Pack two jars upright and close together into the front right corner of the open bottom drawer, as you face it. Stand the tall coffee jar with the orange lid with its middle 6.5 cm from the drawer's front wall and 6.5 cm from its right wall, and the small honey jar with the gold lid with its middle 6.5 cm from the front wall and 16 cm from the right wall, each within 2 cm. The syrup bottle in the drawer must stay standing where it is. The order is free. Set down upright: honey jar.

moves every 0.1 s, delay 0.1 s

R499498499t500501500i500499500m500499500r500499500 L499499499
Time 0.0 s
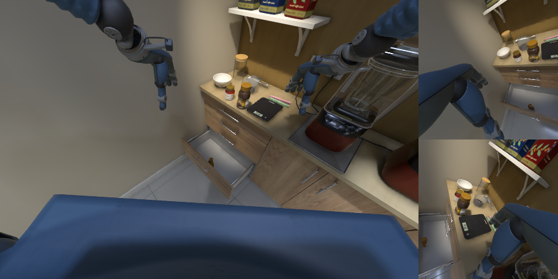C550 R603598397500600500505500600153t526483696i537667699m507668700r478668694e602451289 L452586389500600500495500400154t527517696i537333698m507332700r478331694e389452291

R495499504t500509502i500491501m500491500r500491500
R489500512501501501500t500511502i500487501m500488500r500488500
R479502524501503502500t500516501i500487500m500488500r500488500
R471502535502504503500i500488500m500488500r500488500
R464503542502504504500t500509499i500488500m500488500r500488500 L499499498
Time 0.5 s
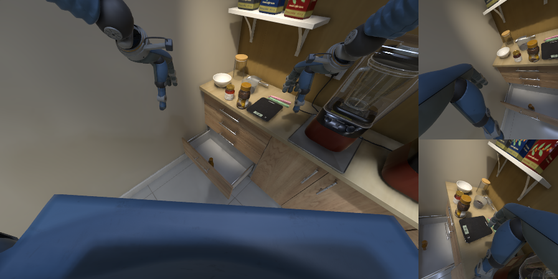C550 R597599404497600500507500600125t527500698i537649700m507652700r478653694e597454295 L452586389500600500495500400154t527517696i537333698m507332700r478331694e389452291

R462504546503505504500t500511500i500487500m500488500r500488500 L499499498
R460504547504505504500t500512500i500488500m500488500r500488500
R460504547504505504500t500512500i500495500m500488500r500488500 L500498498
R460503546505505504500t500509500i500495500m500495500r500495500
R461503547505505504500t500503500i500496500m500495500r500495500
